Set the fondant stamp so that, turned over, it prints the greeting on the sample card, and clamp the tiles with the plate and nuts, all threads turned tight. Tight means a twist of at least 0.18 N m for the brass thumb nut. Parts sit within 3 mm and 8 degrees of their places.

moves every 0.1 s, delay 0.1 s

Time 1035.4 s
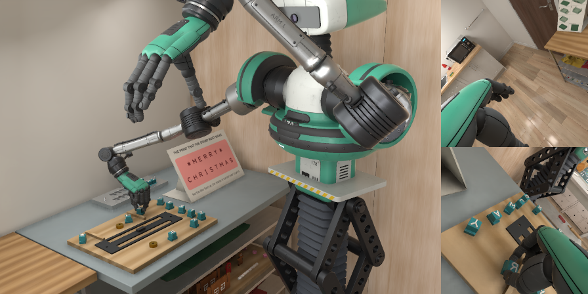C517 R421671636500600500593500464005t515531624i516558625m507543572r490540564l479539557e473595638 L476537433500600500584500554096t515512623i521394624m504394625r487393622l472396602e560546447

Ri503483494m500500497r500500497l501501498
Rm500500497l500500498
Rt501516495m500500497r500500497l500500498
R500497500
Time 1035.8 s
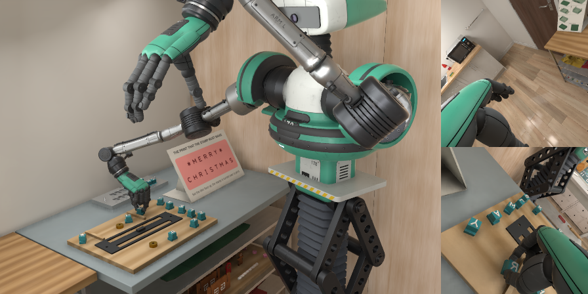C517 R421671636500600500593500464005t515531624i516559626m507543568r490540560l479540555e473595638 L476537433500600500584500554096t515512623i521394624m504394625r487393622l472396602e560546447

R500487500m500500497r500501497l500501498
R500476501500502500500
R498473504500513500500
R496477508500525500500t502517495m500501498r499501499l500501498
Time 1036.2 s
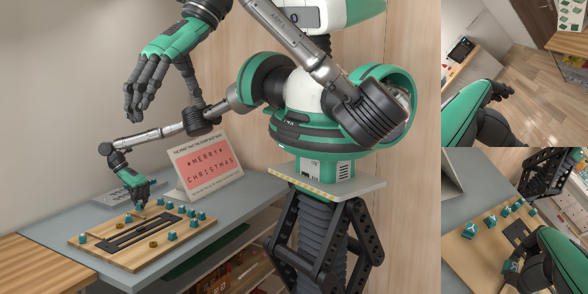C517 R421664636500600500592500462005t515531624i516559626m507544565r491541557l479541552e474595641 L476537433500600500584500554096t515512623i521394624m504394625r487393622l472396602e560546447

R493484513500532500500
R491489516500533500500
R490493518500533499500m500501499r500501499
R490494519499533500500
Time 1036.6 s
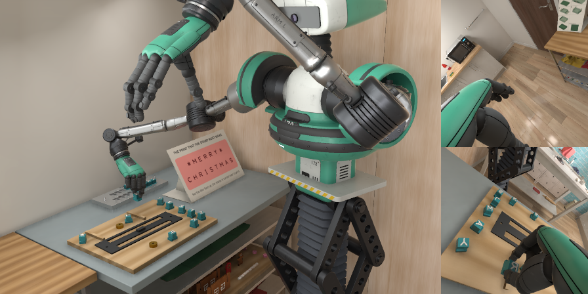C517 R418658641500600500568500427005t515531624i516559626m507545563r490542557l478542551e477592647 L476537434500600500584500554096t515512623i521394624m504394625r487393622l472396602e560546447

R489496519500533500500
R489497520500533500500
R489498520500533500500e511496515
R489498520500533501500
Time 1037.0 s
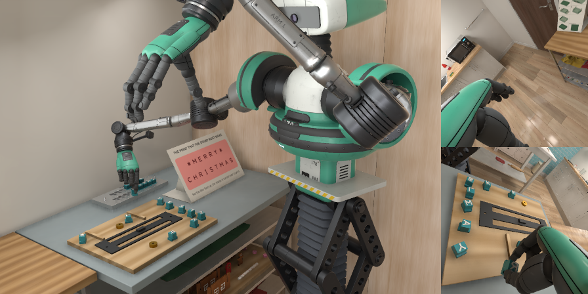C517 R414657649501600500528499404006t515531624i516559626m507545563r490543556l478542551e480591651 L476537433500600500584500554096t515512623i521394624m504394625r487393622l472396602e560546447

R489499520500533501500
R489500520500533500500
R489500520500532500500
R489499520500532500500
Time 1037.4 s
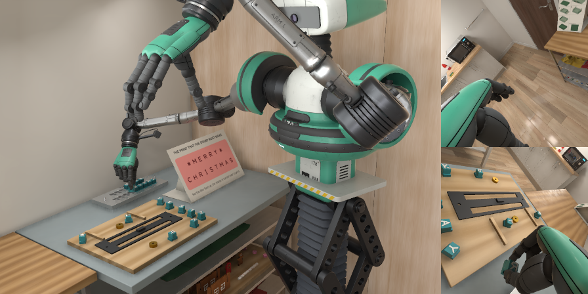C517 R410656657501600500482500402006t515531624i516559626m507545563r490543556l478542551e486590657 L476537434500600500584500554096t515512623i521394624m504394625r487393622l472396602e560546447

R489500520501533500500
R489500519501533500500
R489500519501533501500
R489499520500533501500t503517495e519500512
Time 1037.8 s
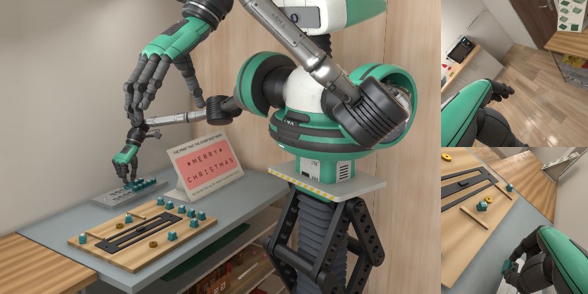C517 R405656665501600500441500419006t515531624i516559626m507545563r490543556l478542551e493591662 L476537433500600500584500554096t515512623i521394624m504394625r487393622l472396602e560546447

R490500520500533501500
R489500519500533500500
R489501519501533500500
R489500519501533500500
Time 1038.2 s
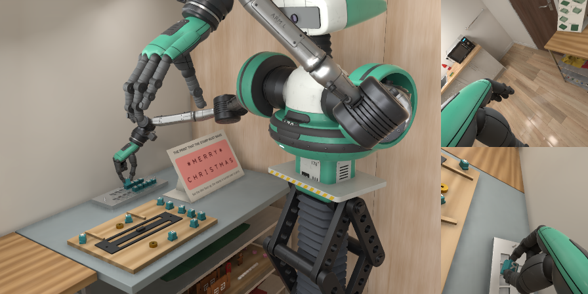C517 R401656673500600499411500454006t516531624i516559626m507545563r490543556l478542551e500591665 L476537434500600500584500554096t515512623i521394624m504394625r487393622l472396602e560546447

R489501519501532500500
R489501519501533500500
R489503519501533500500
R489505519501533500500
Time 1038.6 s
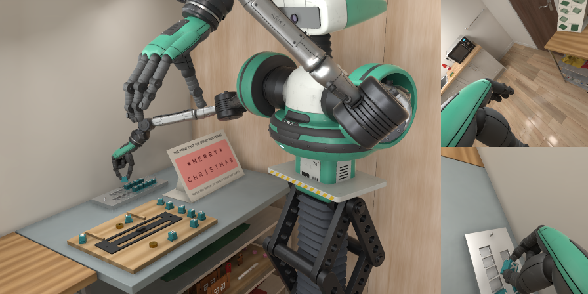C517 R397657681500600499400500498006t516531624i516559626m507545563r490543556l478542551e501589667 L476537434500600500584500554096t515512623i521394624m504394625r487393622l472396602e560546447

R489508518500533500500
R490511516501533500500
R493515512501531500500
R495517508501527500500
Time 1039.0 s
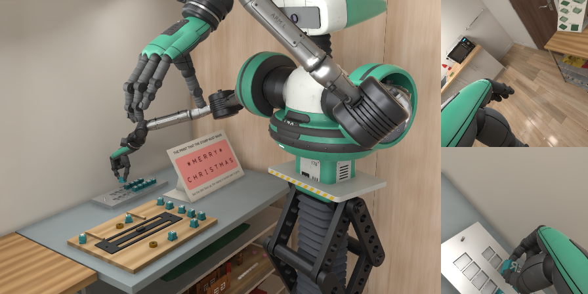C517 R393660688500600499409500542006t516531624i516559626m507545563r490543556l478542551e497587666 L476537434500600500584500554096t515512623i521394624m504394625r487393622l472396602e560546447

R498517504501517500500
R500515501
R501509500
hold
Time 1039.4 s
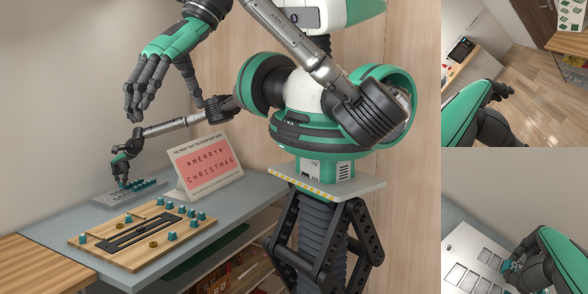C517 R392666689500600500420500559006t516531624i516559626m507545563r490543556l478542551e492591662 L476537433500600500584500554096t515512623i521394624m504394625r487393622l472396602e560546447

R500500500
R500500500500501500500
hold
hold
hold
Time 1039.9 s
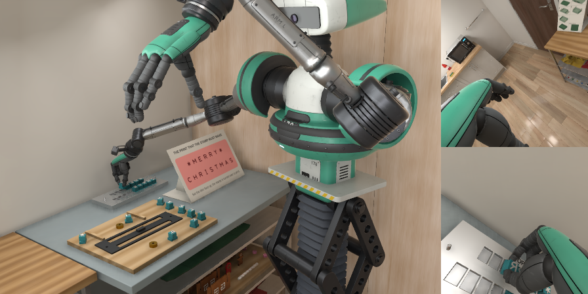C517 R392667689500600500420500560006t516531624i516559626m507545563r490543556l478542551e492591661 L476537433500600500584500554096t515512623i521394624m504394625r487393622l472396602e560546447

R499502502500501500500
R498505504500503500500
R498506504
R499506502
R500504502
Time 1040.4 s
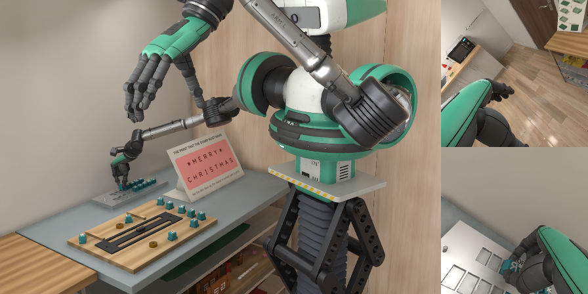C517 R392668691500600500422500562006t516531624i516559626m507545563r490543556l478542551e490593659 L476537434500600500584500554096t515512623i521394624m504394625r487393622l472396602e560546447

R500503502
R500503501
R500504499
R500503499
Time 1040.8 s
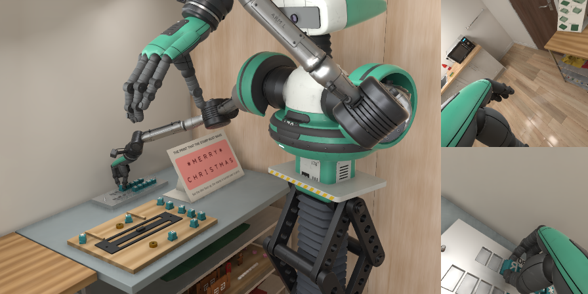C517 R392670691500600500422500562006t516531624i516559626m507545563r490543556l478542551e489593658 L476537434500600500584500554096t515512623i521394624m504394625r487393622l472396602e560546447

hold
hold
hold
R500501500
Rt502513496i502487495
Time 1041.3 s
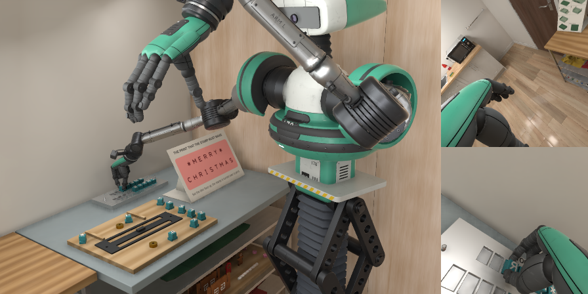C517 R392671691500600500422500562006t516532624i516559626m507545563r490543556l478542551e489594657 L476537434500600500584500554096t515512623i521394624m504394625r487393622l472396602e560546447

R500501500t500504499i500496499
Rt500499500i500501500
Rt500499500i500501500
Rt500498500i500501500
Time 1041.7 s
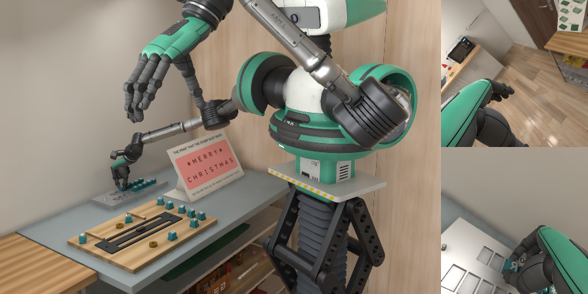C517 R392671691500600500422500562007t516530624i516560626m507545563r490543556l478542551e489594657 L476537433500600500584500554096t515512623i521394624m504394625r487393622l472396602e560546447

Rt500498500i500502500
Rt500495500i499507500m500500502r500499501l500499501
Rm500501504r500497503
Rt500498500m500499505r500498506l500499504
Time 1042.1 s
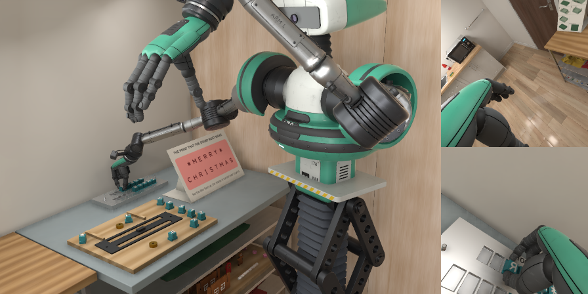C517 R392671691500600500422500562012t515527624i516564626m507545563r490542556l478541551e489594657 L476537433500600500584500554096t515512623i521394624m504394625r487393622l472396602e560546447

Rm500498507
Rr500500503l501499506
Rm499501503r500500502
Rm499500502r500500502l501499504
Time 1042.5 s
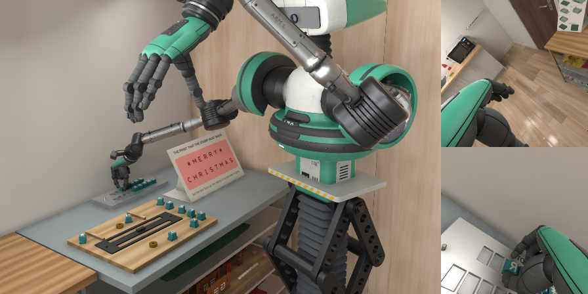C517 R392671691500600500422500562016t515525624i515568626m507544571r490540562l478540556e489594657 L476537433500600500584500554096t515512623i521394624m504394625r487393622l472396602e560546447

Rm500500502r500500502
Rm500500502r500500502
Ri500499499m500500502r500500502
R501493500
R501480501
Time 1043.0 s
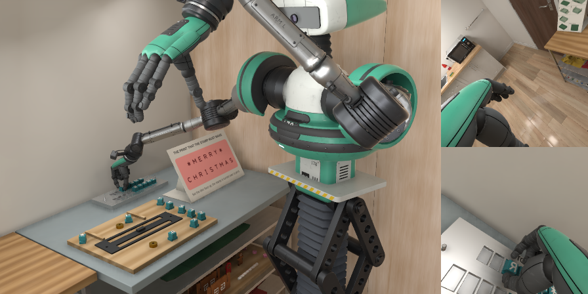C517 R392671691500600500422500562015t515525624i515568625m506544574r490540566l479539560e489594657 L476537433500600500584500554096t515512623i521394624m504394625r487393622l472396602e560546447

R502471495500497500500e511480520
R506471482500491500500
R512478467500485500500
R516486455499481500500
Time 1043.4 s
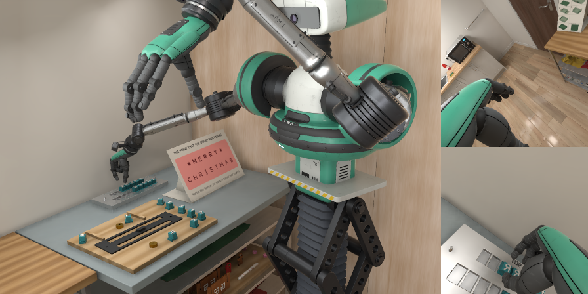C517 R393661687499600500417499556015t515525624i515567625m506544574r490540566l479539560e493588664 L476537434500600500584500554096t515512623i521394624m504394625r487393622l472396602e560546447

R518492448499479499500
R519497445499479499500
R518498445500479500500
R519499445500479500500e513500505
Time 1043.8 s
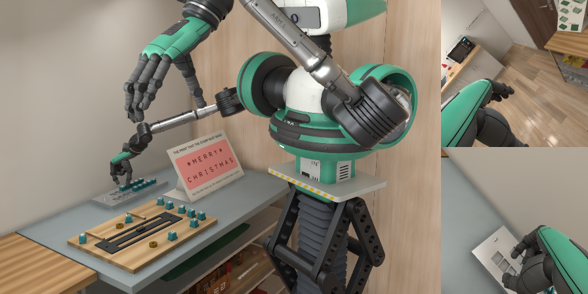C517 R399658666500600500405500531015t515525624i515567625m506544574r490540566l479539560e503586669 L476537433500600500584500554096t515512623i521394624m504394625r487393622l472396602e560546447

R518499445499479500500e508497504
R518499445499479499500
R518500447499479499500
R517500449499480500500
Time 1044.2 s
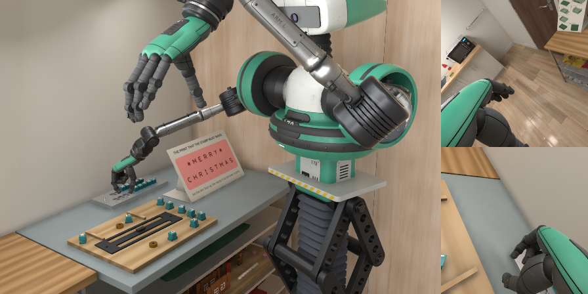C517 R406658644500600500400500503015t515525624i515567625m506544574r490540566l479539560e507585671 L476537434500600500584500554096t515512623i521394624m504394625r487393622l472396602e560546447

R516503454499482500500
R512505462500485500500e492495499
R509508472500488500500e490493499
R506512481499491500500
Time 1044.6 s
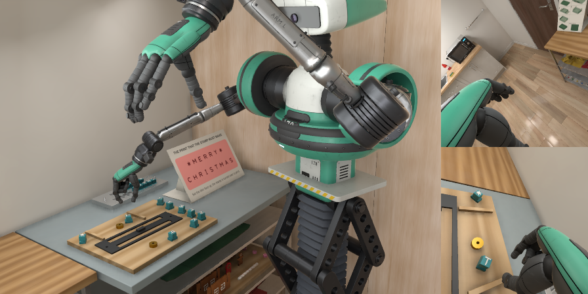C517 R411659626500600501402500479015t515525624i515567625m506544574r490540566l479539560e506584671 L476537433500600500584500554096t515512623i521394624m504394625r487393622l472396602e560546447

R504511489499494500500
R502506495
R501501499500499500500
hold
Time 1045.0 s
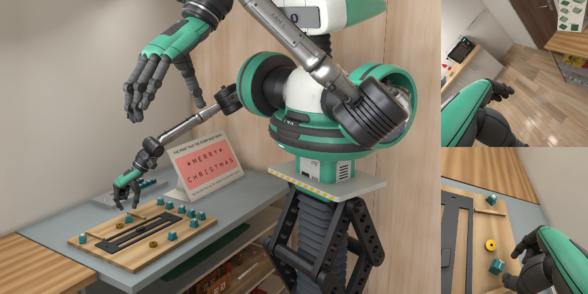C517 R412663622500600500404500472015t515525624i515567625m506544574r490540566l479539560e503583670 L476537433500600500584500554096t515512623i521394624m504394625r487393622l472396602e560546447

hold
R501504494
R502509489500499500500
R501513490
R501514496
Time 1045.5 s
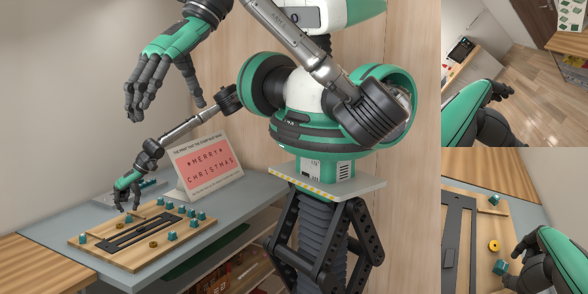C517 R413665620500600500404500472015t515525624i515567625m506544574r490540566l479539560e502584670 L476537434500600500584500554096t515512623i521394624m504394625r487393622l472396602e560546447

R500513499
R501510500
R500506500
hold
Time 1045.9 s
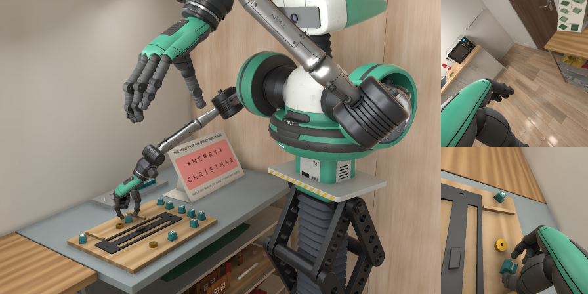C517 R413670619500600500404500471015t515525624i515567625m506544574r490540566l479539560e501586668 L476537433500600500584500554096t515512623i521394624m504394625r487393622l472396602e560546447

hold
Rt500503500i500499500
Rt500505500i500496500
hold
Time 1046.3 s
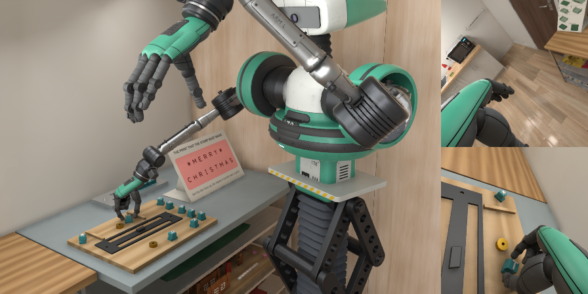C517 R413671619500600500404500471013t516527624i515567625m506544574r490540566l479539560e501587668 L476537433500600500584500554096t515512623i521394624m504394625r487393622l472396602e560546447

Rt500504500i500496500
Rt499504500i500496500
Rt499504500i500496500
Rt499500500i500499500
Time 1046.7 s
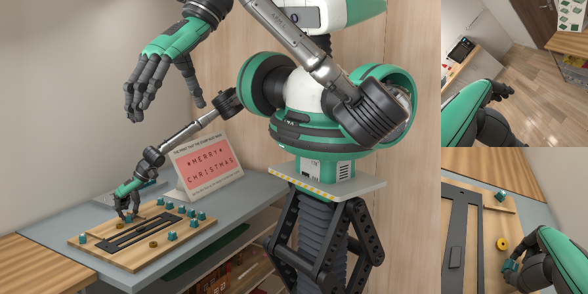C517 R413670619500600500404500471007t515532625i515563625m506544574r490540566l479539560e501587668 L476537433500600500584500554096t515512623i521394624m504394625r487393622l472396602e560546447

Rt501506498i501494498m500500499r500500499l500500499
Rt502512496i502488496m500500497r500500497l500500498
Rt502517494i502485494l501500497
Rm500500497r500500497
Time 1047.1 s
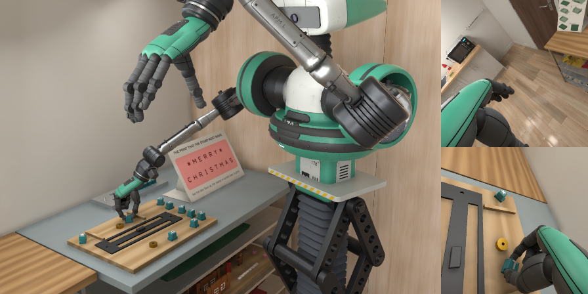C517 R413671619500600500404500471005t515533624i516561625m506544573r490540565l479539559e501587668 L476537433500600500584500554096t515512623i521394624m504394625r487393622l472396602e560546447

Ri503485495m500500497r500500497l501501497
Rm500500497r500500497
Rm500500497r500500497l500500498
Ri502484494m500500497r500501497l500500498
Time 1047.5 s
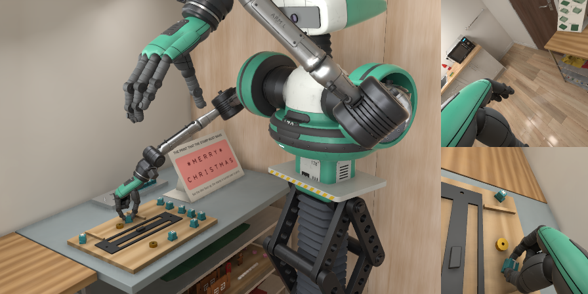C517 R413670619500600500404500471004t515534624i517561625m506544569r490540560l479540555e501587668 L476537433500600500584500554096t515512623i521394624m504394625r487393622l472396602e560546447

hold
R500493500m500500497r500501498l500501498
R500480500
R499471506500503500500m500500497r499501498
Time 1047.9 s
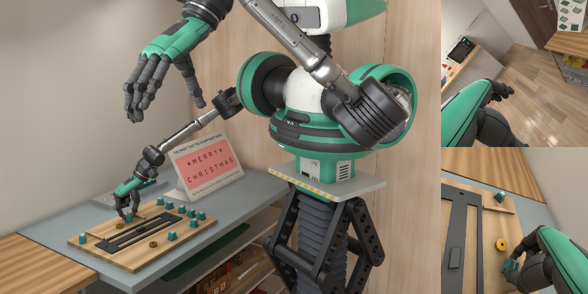C517 R413669619500600500404500471004t515534624i516561625m506544565r490541558l479540552e501586668 L476537433500600500584500554096t515512623i521394624m504394625r487393622l472396602e560546447

R497470517500509500500
R495476530500515499500m500501498r500501499l500501499
R492484543500519499500
R490492550500521500500e514505503
